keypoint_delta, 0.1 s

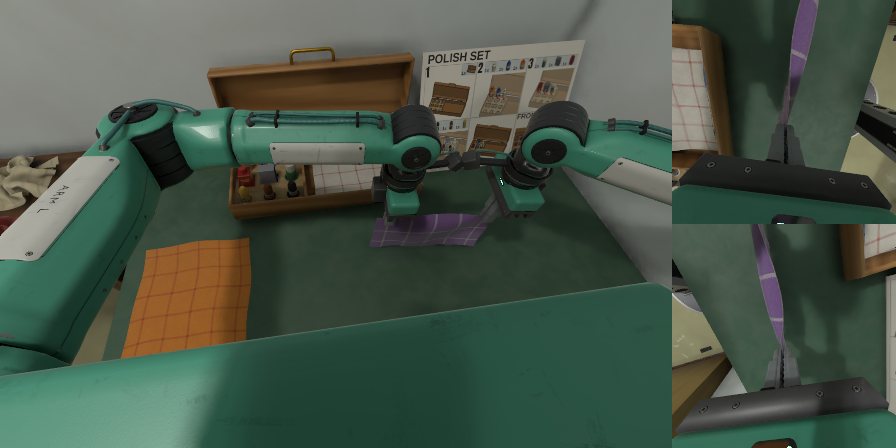R 310 490 326, 0 100 0, -2 0 100, 3. L 109 493 320, 0 100 -1, 3 -1 -100, 2. Base. Head -8 58. Camera 1413, 0 85 53, 100 0 0

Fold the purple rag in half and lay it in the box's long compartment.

R480500515500500505499500496 L479500507500500507499500498 B500500500 E499500
